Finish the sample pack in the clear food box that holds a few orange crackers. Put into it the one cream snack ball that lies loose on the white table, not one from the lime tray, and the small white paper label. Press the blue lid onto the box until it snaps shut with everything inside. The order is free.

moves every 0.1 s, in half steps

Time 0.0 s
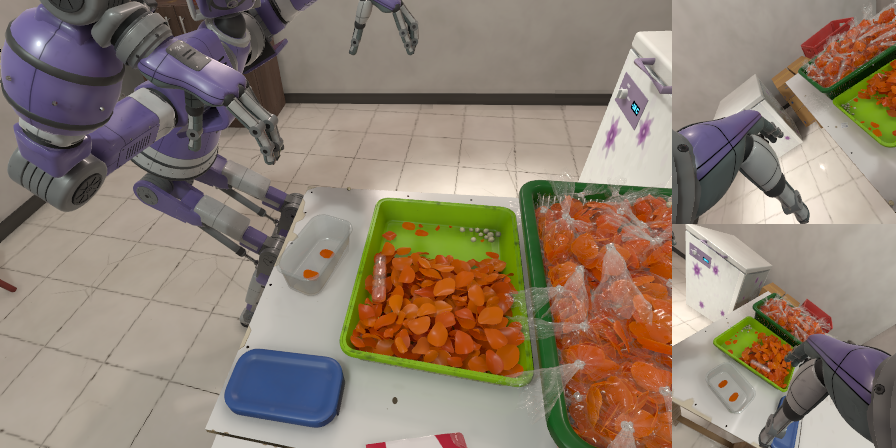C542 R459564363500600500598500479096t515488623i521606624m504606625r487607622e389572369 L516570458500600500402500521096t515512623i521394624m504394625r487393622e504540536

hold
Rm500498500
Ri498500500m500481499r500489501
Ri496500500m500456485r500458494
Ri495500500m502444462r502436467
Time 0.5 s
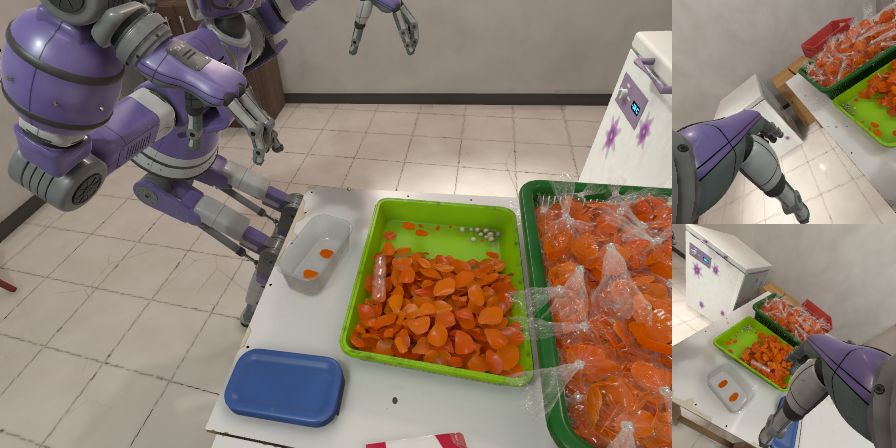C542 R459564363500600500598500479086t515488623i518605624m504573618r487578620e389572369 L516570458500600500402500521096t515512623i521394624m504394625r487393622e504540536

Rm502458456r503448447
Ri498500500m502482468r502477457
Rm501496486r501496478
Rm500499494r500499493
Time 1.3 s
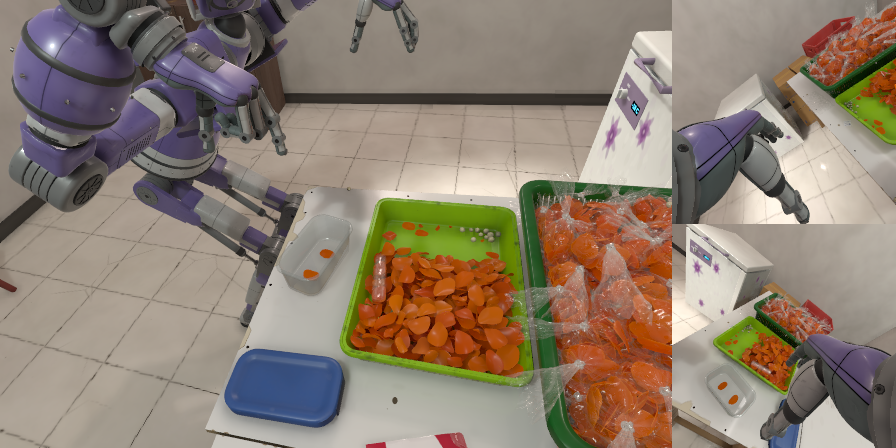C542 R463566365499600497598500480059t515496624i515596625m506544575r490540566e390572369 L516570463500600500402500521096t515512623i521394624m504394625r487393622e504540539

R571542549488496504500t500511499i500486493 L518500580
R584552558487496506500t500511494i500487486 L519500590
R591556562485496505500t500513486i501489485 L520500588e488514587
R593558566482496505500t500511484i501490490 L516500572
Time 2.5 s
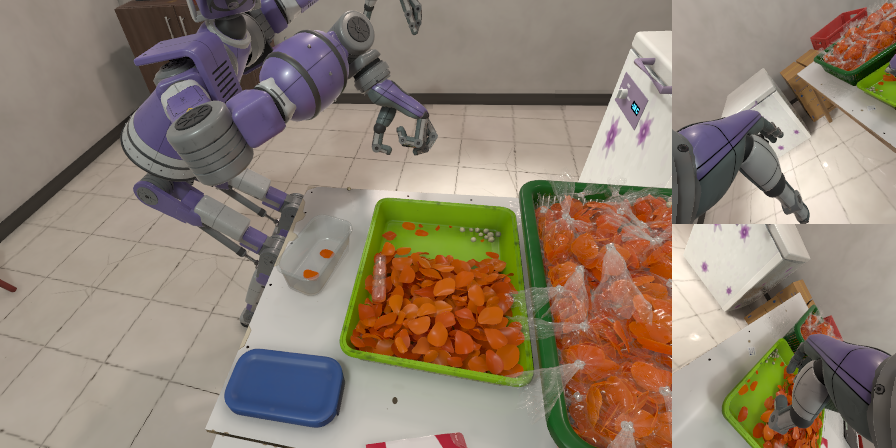C542 R522603406489591461599508490023t517521607i517573607m506544574r490540567e447568373 L522570487500600500402500521096t515512623i521394624m504394625r487393622e502546564

R594558564483496504500e606492564
R589558558483496504500r500500499e595508567
R588568555485494505500e589524573
R567576528489494503500e556532550
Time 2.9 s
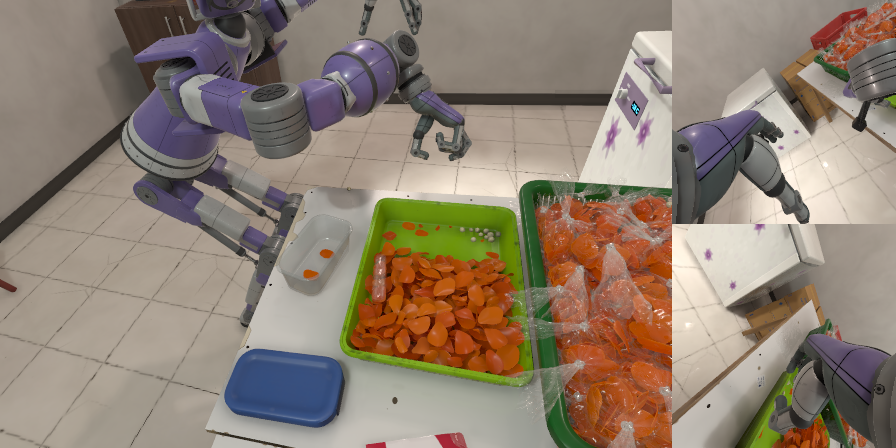C542 R542616418487586450599511493024t517520607i517574607m506544574r490540566e469569388 L522570487500600500402500521096t515512623i521394624m504394625r487393622e502546564

R531582489493498500500
R506572468
R498546470
R496528481
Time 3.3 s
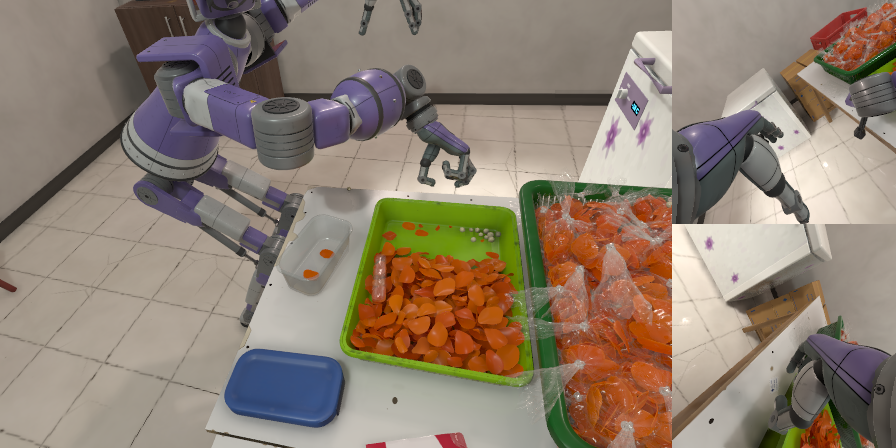C542 R543629413487584448599511493024t517520607i517574607m506544574r490540566e471575389 L522570487500600500402500521096t515512623i521394624m504394625r487393622e502546564

R497514489
R499508494e497494498
R499504497e498486499
Re500488500
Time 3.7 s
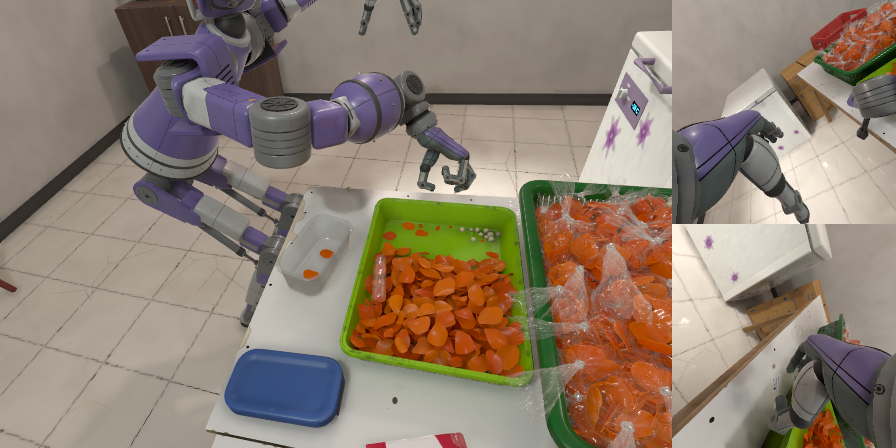C542 R543631412487585448599510493024t517520607i517574607m506544574r490540566e470574388 L522570487500600500402500521096t515512623i521394624m504394625r487393622e502546564

hold
hold
R499502497
R497518489
R495532478
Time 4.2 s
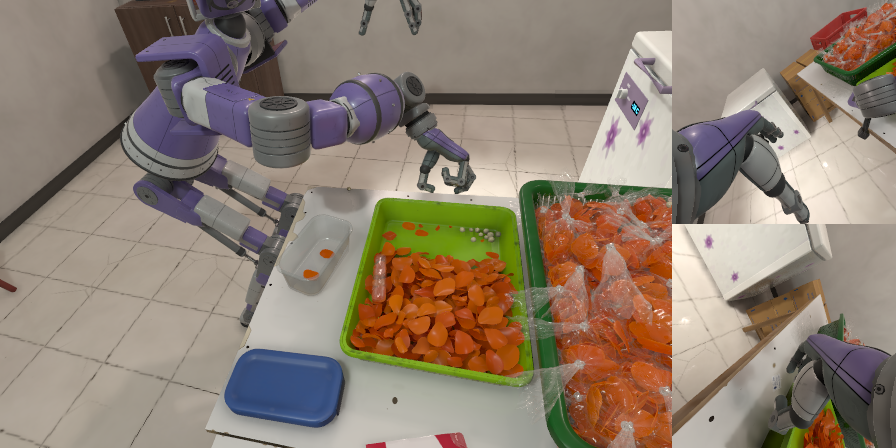C542 R543633411487585448599510493024t517520607i517574607m506544574r490540566e470575388 L522570487500600500402500521096t515512623i521394624m504394625r487393622e502546564

R493534477
R495530482
R497524486
R497522489
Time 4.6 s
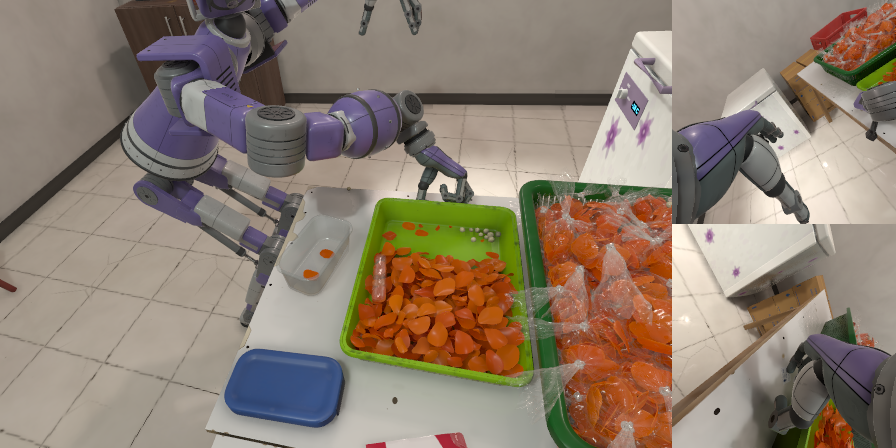C542 R542639407487585448599510493024t517520607i517574607m506544574r490540566e468577386 L522570487500600500402500521096t515512623i521394624m504394625r487393622e502546564

R499512502504500500500
R501506513512504500500
R505504522520508498500e502492501
R507504530527510498500e500492500
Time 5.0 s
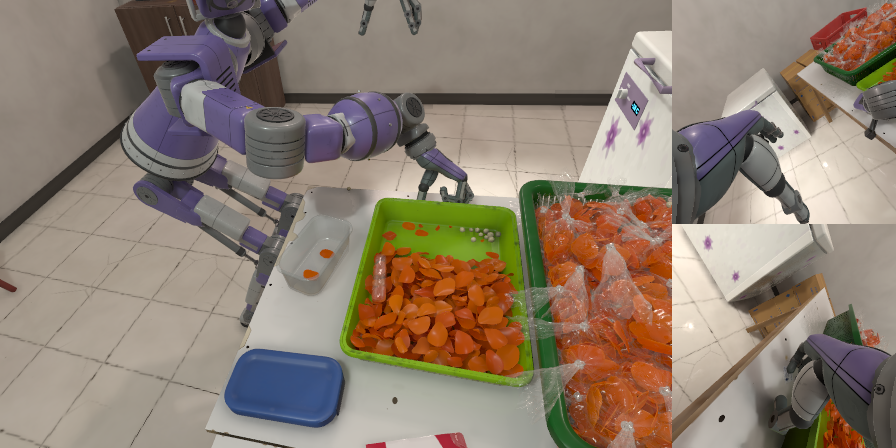C542 R542641409487589456599510490023t517520607i517573606m506544574r490540566e468577386 L522570487500600500402500521096t515512623i521394624m504394625r487393622e502546564

R506504528532510499500i500501502e497498498
R505502522533510497500e491496492
R503494511531510496500e485488486
R503488499531510496500i500502502e480490483
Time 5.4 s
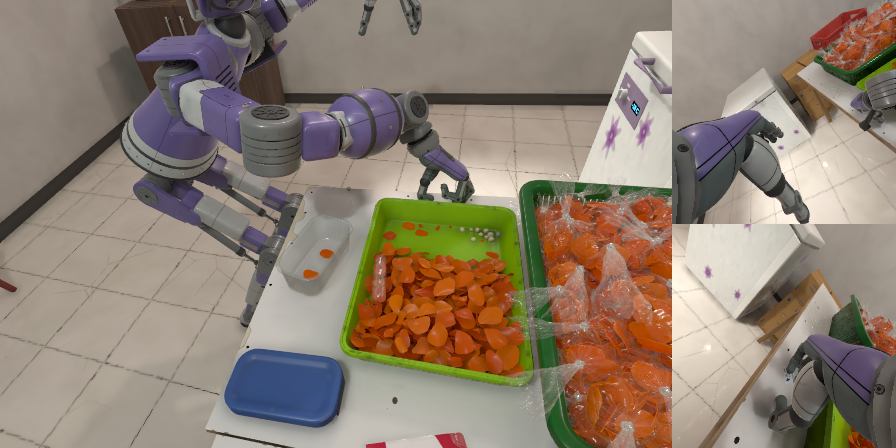C542 R543640414487597478598510485023t517520607i517573608m506544574r490540566e466575384 L522570487500600500402500521096t515512623i521394624m504394625r487393622e502546564

R513488491528510489500i500501501
R523494486524510484500i500500499
R526504485520506484500e488498490
R525510487514504485500
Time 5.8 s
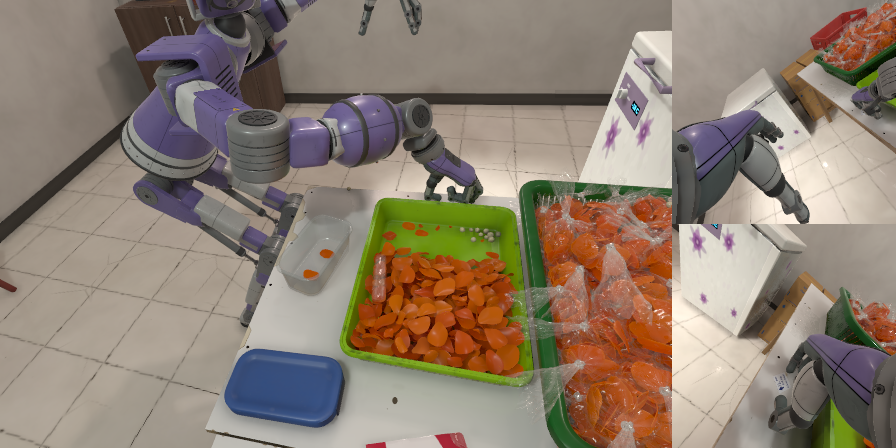C542 R548640412496600497598504480024t517520607i517574608m506544574r490540566e462575381 L522570487500600500402500521096t515512623i521394624m504394625r487393622e502546564

R516510493
R507512497502502497500
R503508499
R500506500
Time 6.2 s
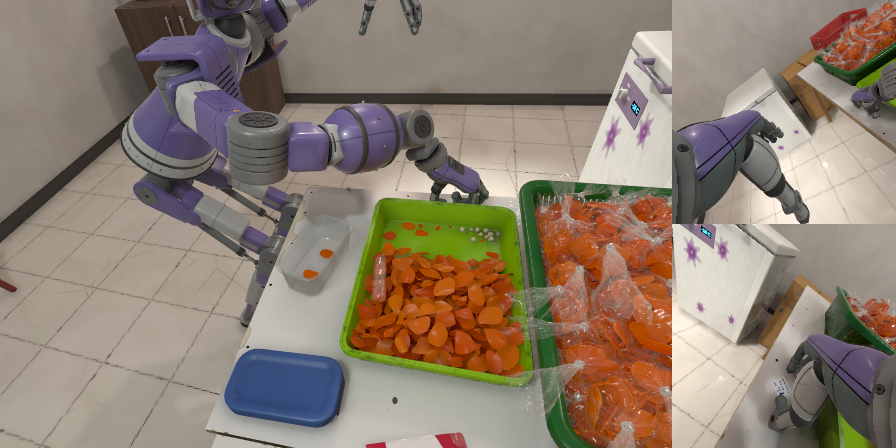C542 R550642412500600500598500479023t517520607i517573607m506544574r490540566e462576381 L522570487500600500402500521096t515512623i521394624m504394625r487393622e502546564

hold
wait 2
Rt500505500i500496501
hold
Ri500496501
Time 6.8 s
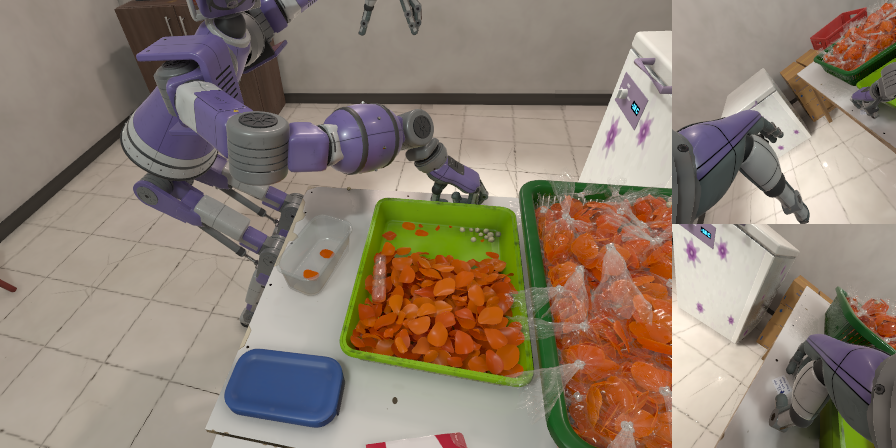C542 R550642412500600500598500479019t517524607i517571607m506544574r490540566e462576381 L522570487500600500402500521096t515512623i521394624m504394625r487393622e502546564

Rt500502500i500495501
Rt500502500
Ri501495500
Rt501502500i501495500
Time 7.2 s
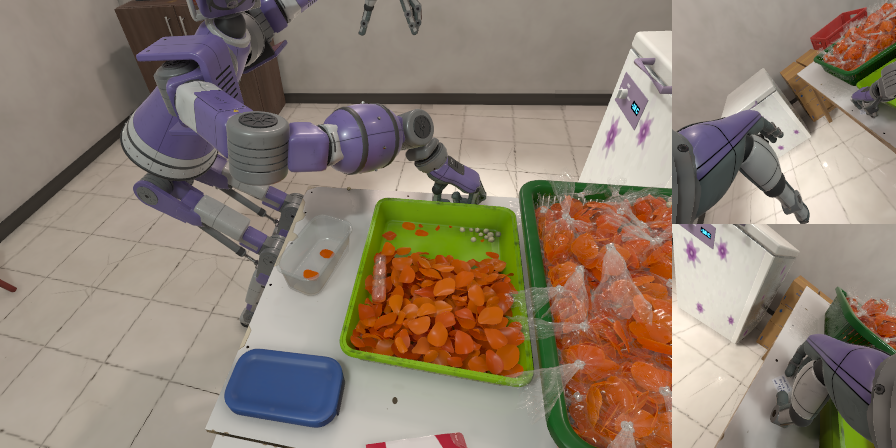C542 R550642412500600500598500479014t517526607i517567608m506544574r490540566e462576381 L522570487500600500402500521096t515512623i521394624m504394625r487393622e502546564

Rt501503500i501495500
Ri500495500
Rt500503500i500496501
Rt500503500i500496501
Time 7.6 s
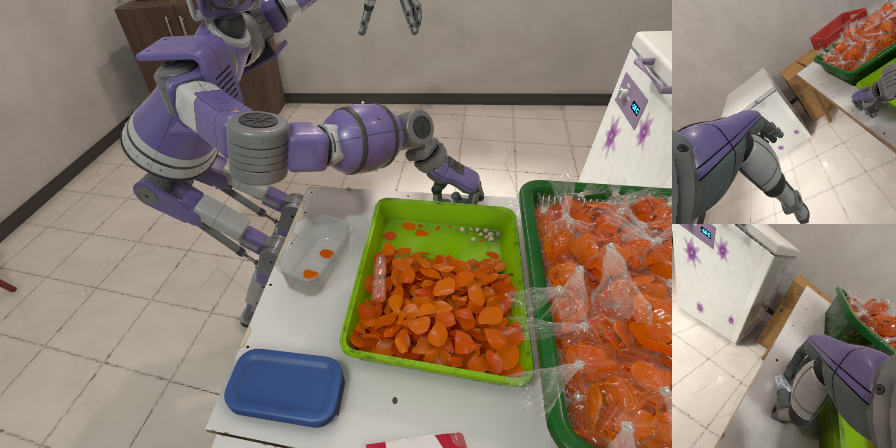C542 R550642412500600500598500479008t518530606i518560607m506544574r490540566e462576381 L522570487500600500402500521096t515512623i521394624m504394625r487393622e502546564

Rt500504500i501496501
Rt500504500i501495500
Rt500504500i500495500
Rt500504500i500495500
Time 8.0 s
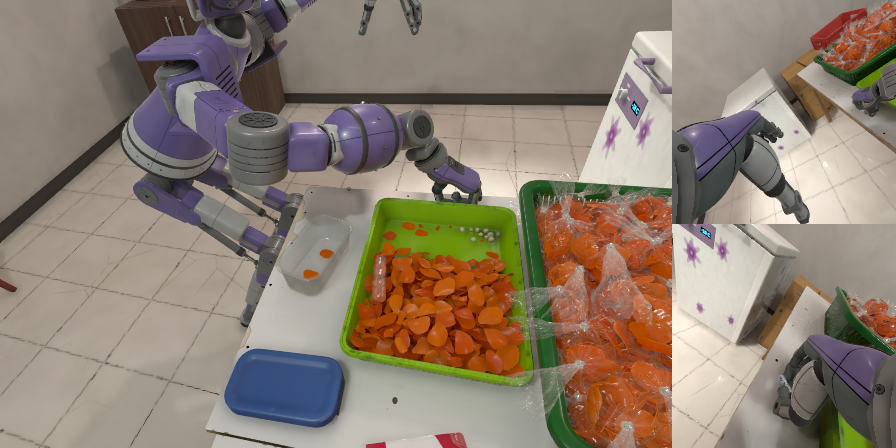C542 R550642412500600500598500479000t517534607i519555608m506544574r490540566e462576381 L522570487500600500402500521096t515512623i521394624m504394625r487393622e502546564

Ri500496500
Rt500503500i501496500
Rt500503500i501496500
Rt500503500i501496499
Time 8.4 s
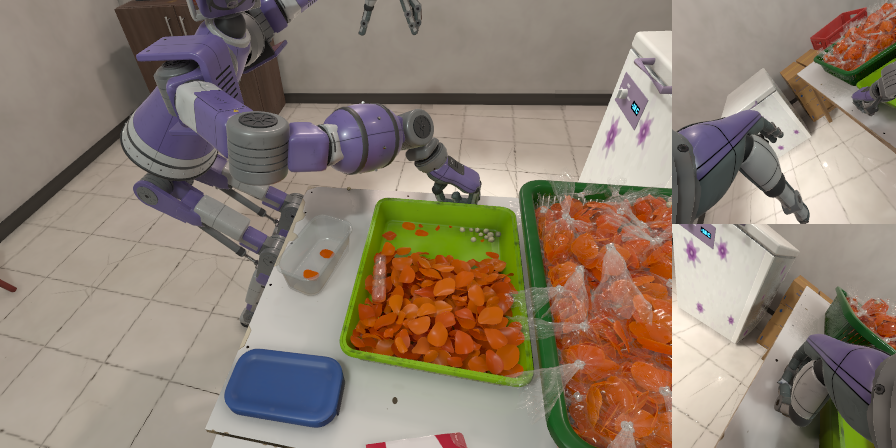C542 R550642412500600500598500479000t517537607i520551608m506544574r490540566e462576381 L522570487500600500402500521096t515512623i521394624m504394625r487393622e502546564

Rt500505500i500496499
Rt501501499i500498499
Rt501504497i501496497m500500499r500500499
Rt501506496i501493496m500500497r500500497
Rt501507496i501493496
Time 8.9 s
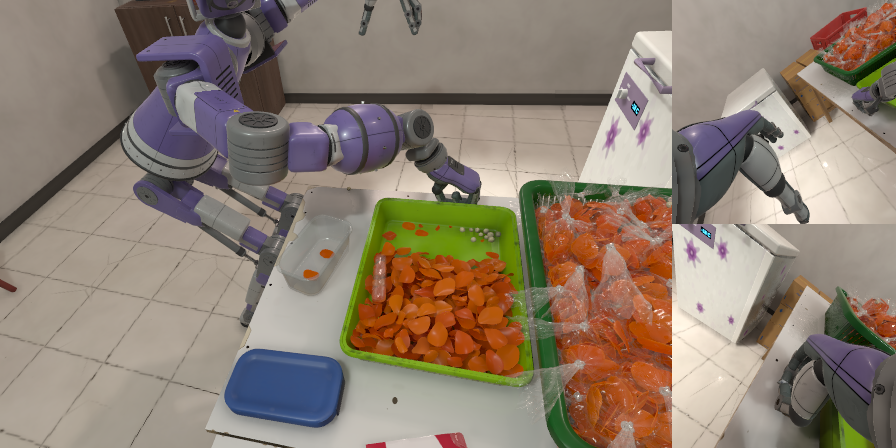C542 R550642412500600500598500479000t517537606i519551607m506544572r490540564e462576381 L522570487500600500402500521096t515512623i521394624m504394625r487393622e502546564

R500500500m500500497r500500497
R498490499m500500497r500500497
R500480500m500500497
R500472500m500500497r500500497
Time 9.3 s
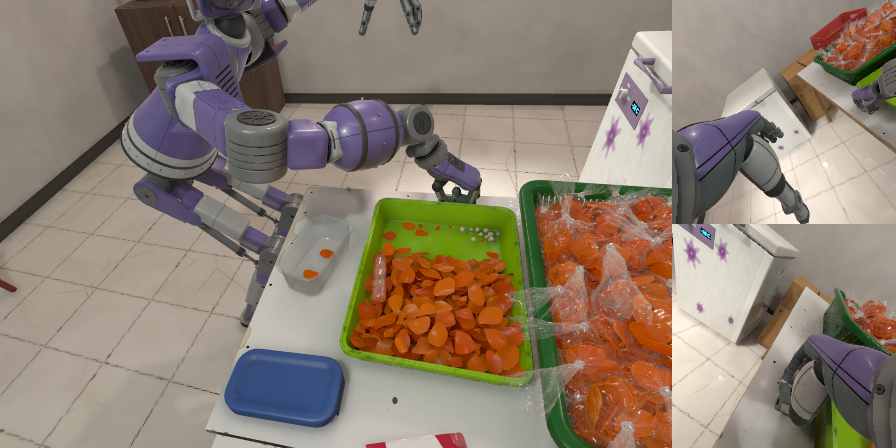C542 R550639412500600500598500479000t517537606i519550607m506544569r490540561e461575381 L522570487500600500402500521096t515512623i521394624m504394625r487393622e502546564

R497458501500498500500m500500497r500501497
R492440497500496500500m500500497
R471434486500484500500m500500497r500501498
R435444468500464500500m500500497r500501498
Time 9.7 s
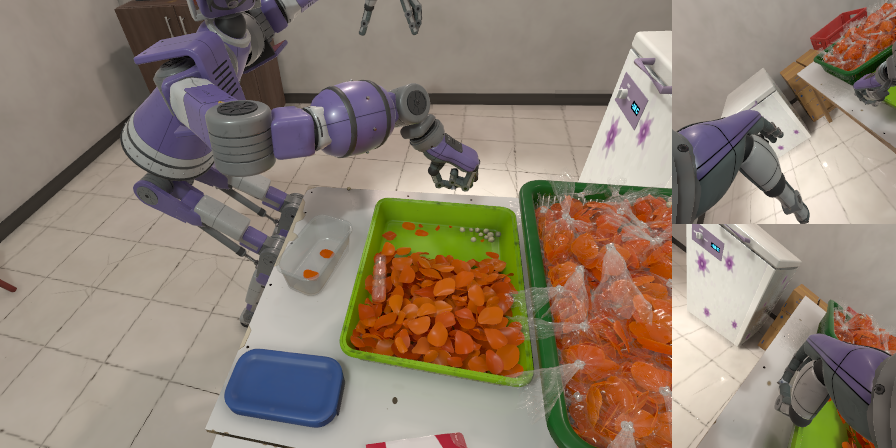C542 R547628410500600500599500484000t517537606i519550607m506544566r490541558e457570378 L522570487500600500402500521096t515512623i521394624m504394625r487393622e502546564

R406458455500450500500e393498445
R396470451502444501500m500501498r500501499e383512450
R392480451502442501500r500501499
R390486450500442500500
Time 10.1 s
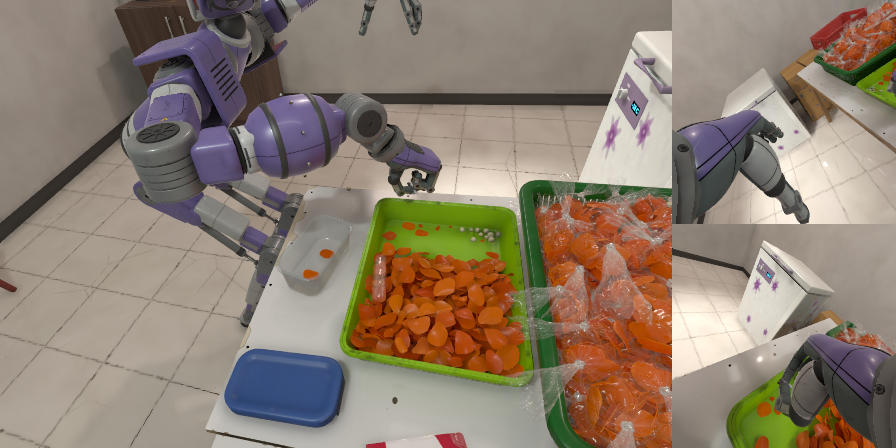C542 R523621399500600500596500529000t517537606i519550607m506545563r490543556e433571367 L522570487500600500402500521096t515512623i521394624m504394625r487393622e502546564

R388488449500444500500
R388494449501446503500
R388498449501446503500
R390500450502448501500
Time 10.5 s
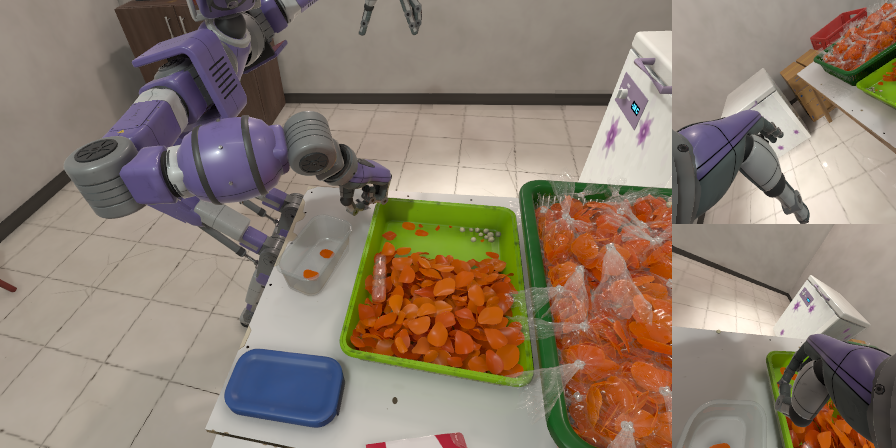C542 R498619388501600500577500564000t517537606i519550607m506545563r490543556e411574365 L522570487500600500402500521096t515512623i521394624m504394625r487393622e502546564

R393502452502452501500
R401504454501456503500
R422504463501464503500
R446504473501476503500
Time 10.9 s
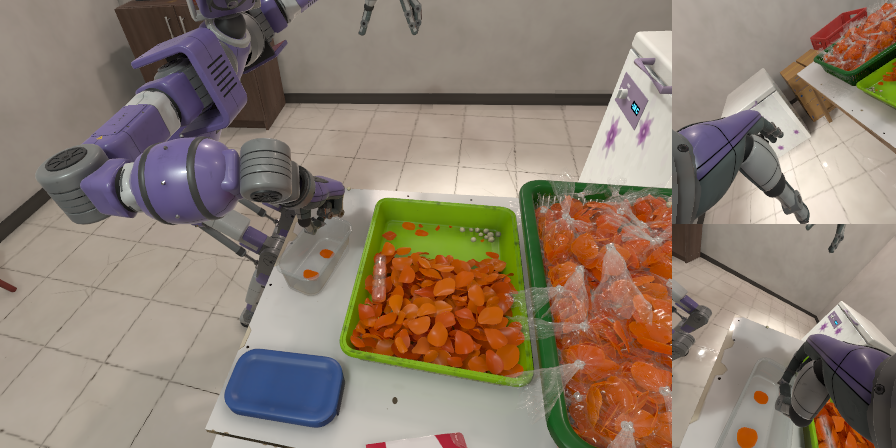C542 R481619380501600500556499583000t517537606i519550607m506545563r490543556e398577367 L522570487500600500402500521096t515512623i521394624m504394625r487393622e502546564

R467502484499486502500
R484502492499492502500e496496500
R492502495e501494498
R497502498499498502500e500498500
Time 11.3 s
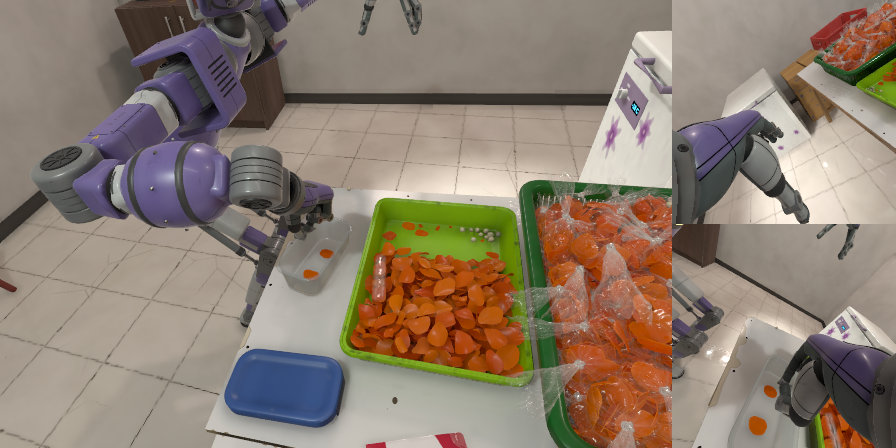C542 R476620378500600500550500586000t517537606i519550607m506545563r490543556e395577368 L522570487500600500402500521096t515512623i521394624m504394625r487393622e502546564

R498500499e501500498
Re500498500
hold
hold
hold
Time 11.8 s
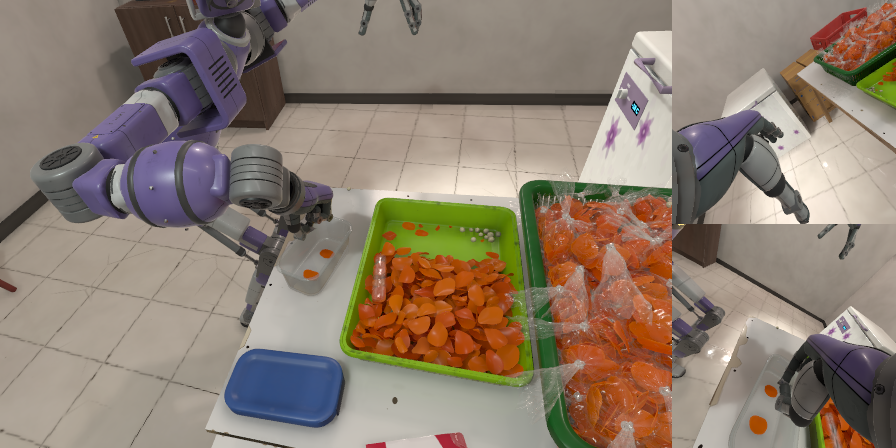C542 R476620378500600500550500587000t517537606i519550607m506545563r490543556e396577368 L522570487500600500402500521096t515512623i521394624m504394625r487393622e502546564

R497522501500498500500
R493544500500496500500
R494562498
R498568499
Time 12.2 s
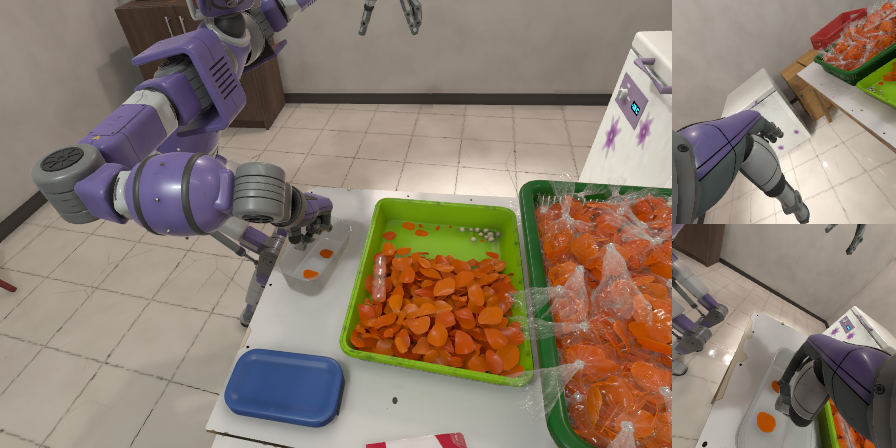C542 R475628378500600500548500588000t517537606i519550607m506545563r490543556e395577368 L522570487500600500402500521096t515512623i521394624m504394625r487393622e502546564

R500560500
R500544500
R500526500
hold
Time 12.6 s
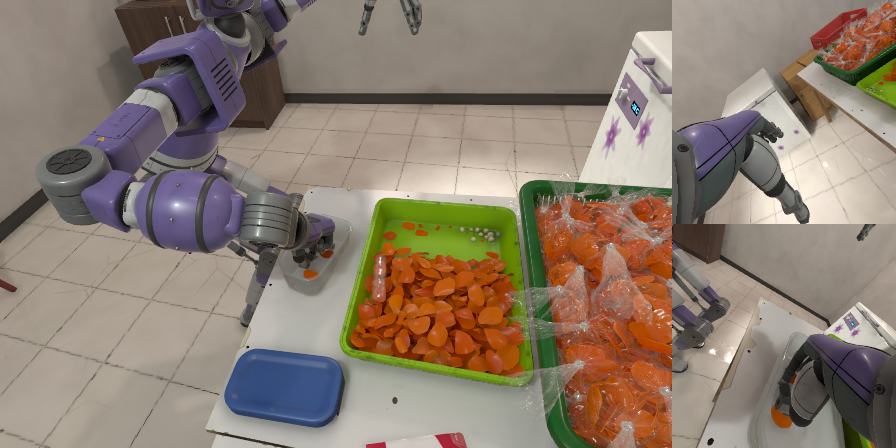C542 R475638378500600500548500588000t517537606i519550607m506545563r490543556e396578368 L522570487500600500402500521096t515512623i521394624m504394625r487393622e502546564

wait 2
Rt501506497i501496497m500500501r500500501
Rt501499499i500504499m500500502r500498504
Rt500492501i498513500m500500506r500497507
Rt501490501i498515501m500500508r500499506
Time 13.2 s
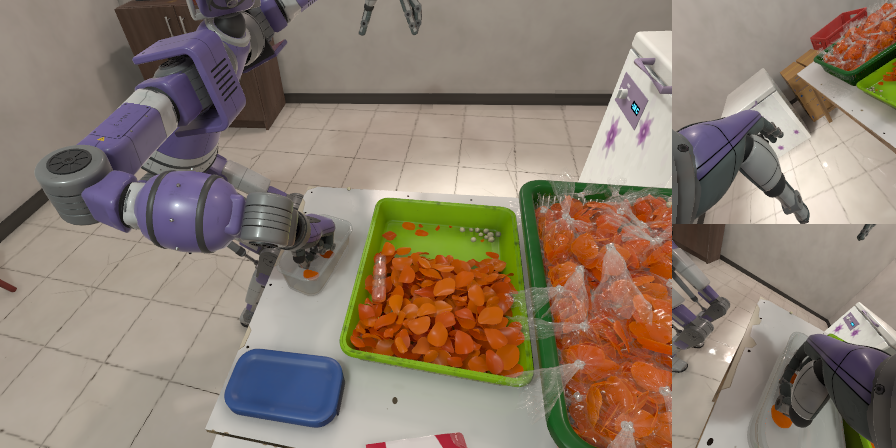C542 R475638378500600500548500588000t517536606i519555607m507545565r490541559e396578368 L522570487500600500402500521096t515512623i521394624m504394625r487393622e502546564

Rt500491501i498512501r500499506
Rr500500504
Rm500499504
hold
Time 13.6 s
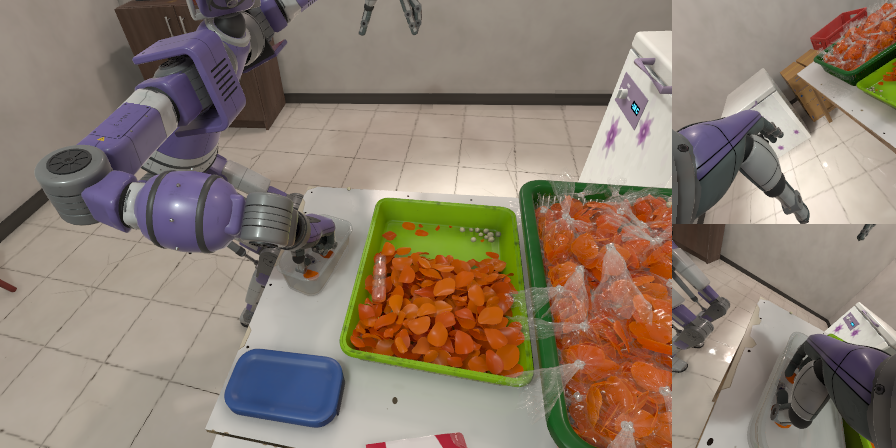C542 R475638378500600500548500588013t517528607i517566608m506545572r490540565e396578368 L522570487500600500402500521096t515512623i521394624m504394625r487393622e502546564

hold
hold
R500476500
R500450500
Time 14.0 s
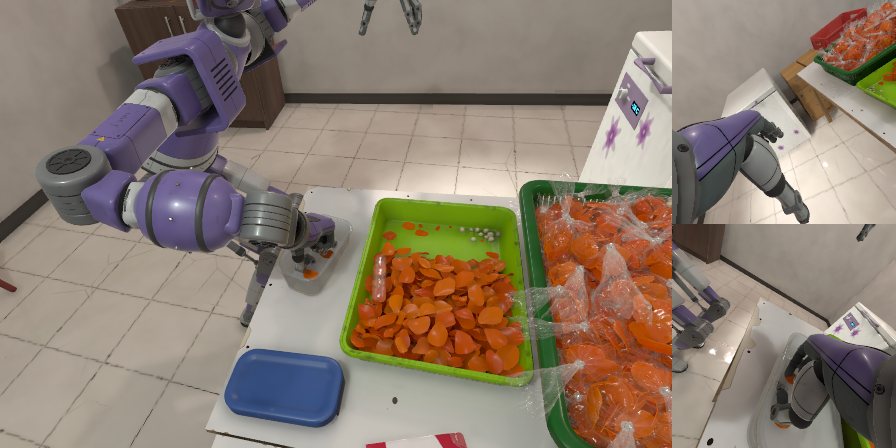C542 R475636378500600500548500588013t517527607i517567608m507544575r490540566e395578368 L522570487500600500402500521096t515512623i521394624m504394625r487393622e502546564

R501422503
R504406512502498501500
R517422548502494501500
R530452587500490500500
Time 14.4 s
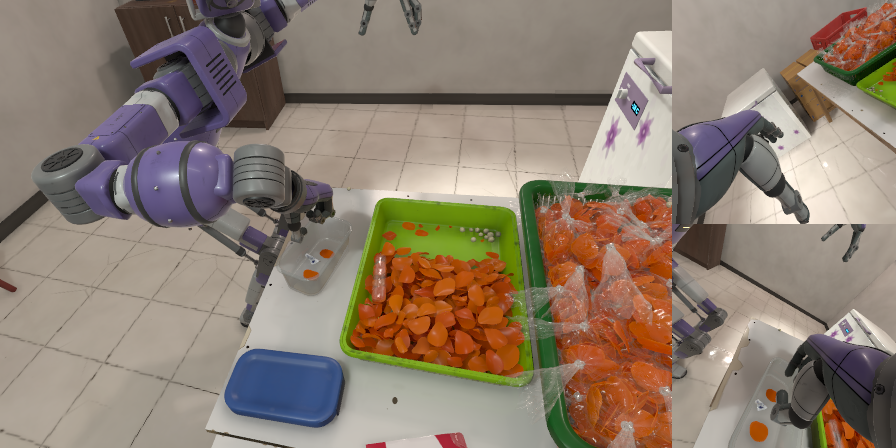C542 R476620380500600500548500588013t517527607i517567608m507544575r490540566e397577367 L522570487500600500402500521096t515512623i521394624m504394625r487393622e502546564

R538478609500488500500
R541494615500488500500
R541500618502488501500
R541502623503488499500e581486494 Le500500500
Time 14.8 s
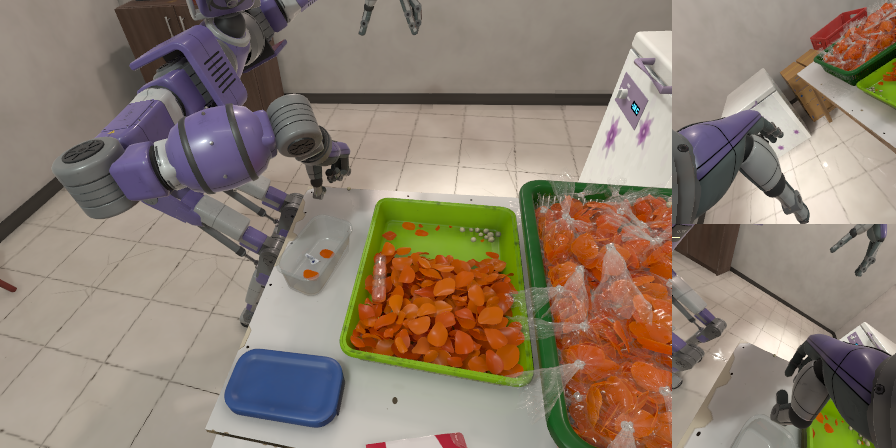C542 R485616407499600499538501592013t517527607i517567608m507544575r490540566e409573365 L522570487500600500402500521096t515512623i521394624m504394625r487393622e502546564

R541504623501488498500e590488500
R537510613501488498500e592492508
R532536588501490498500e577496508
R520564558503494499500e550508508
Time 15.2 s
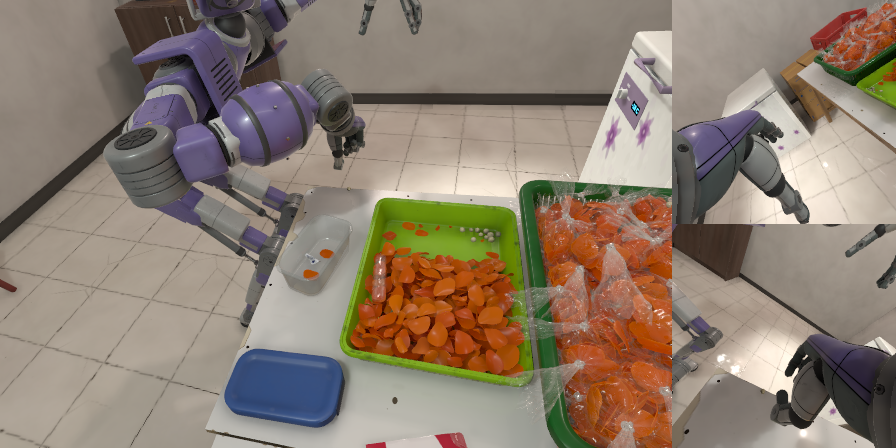C542 R493619430500600499530501595013t517527607i517567608m507544575r490540566e427571366 L522570487500600500402500521096t515512623i521394624m504394625r487393622e502546564

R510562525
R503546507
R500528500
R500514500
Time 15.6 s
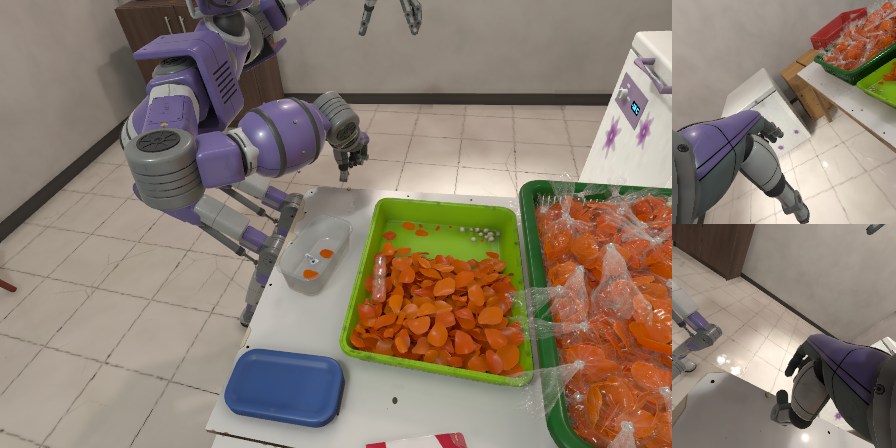C542 R494629434500600500529500596013t517527607i517567608m507544575r490540566e431574367 L522570487500600500402500521096t515512623i521394624m504394625r487393622e502545565

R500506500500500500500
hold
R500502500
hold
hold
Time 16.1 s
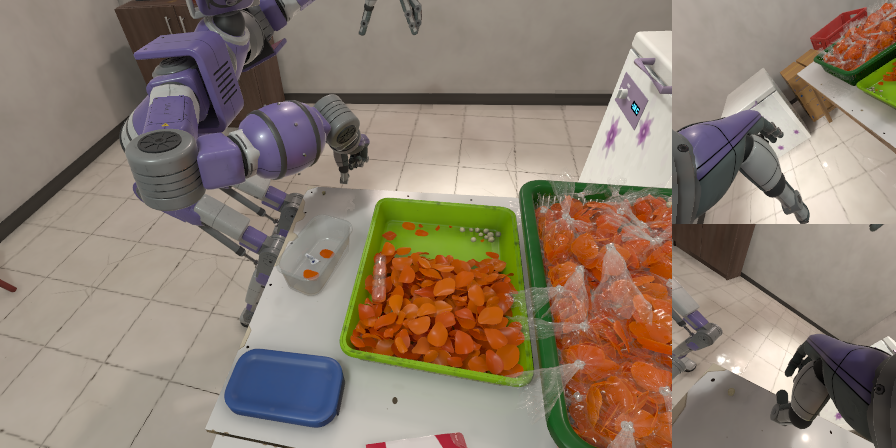C542 R494631434500600500529500596013t517527607i517567608m507544575r490540566e431574367 L522570487500600500402500521096t515512623i521394624m504394625r487393622e502545565

hold
R483502497500506500500
R465504492500514500500e459492493
R446508488500520500500
